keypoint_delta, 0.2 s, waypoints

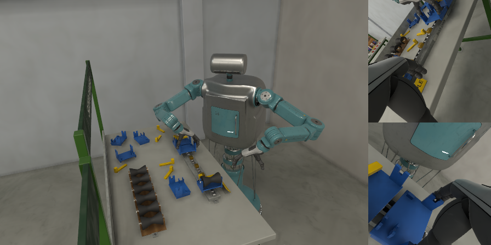R -18 767 1339, -3 100 4, 96 2 28, 96, tips 15 -17 121, 20 108 123, 4 100 126. L 286 762 1089, 0 100 0, 96 0 -27, 96, tips 15 22 118, 21 -115 119, 5 -115 120. Base. Camera 849, -2 42 91, 100 5 0

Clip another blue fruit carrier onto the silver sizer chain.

R498512504506500502494500498t499519504i500485504m500491500 L500500500499501499500501499t500500500i500500500 B500500500
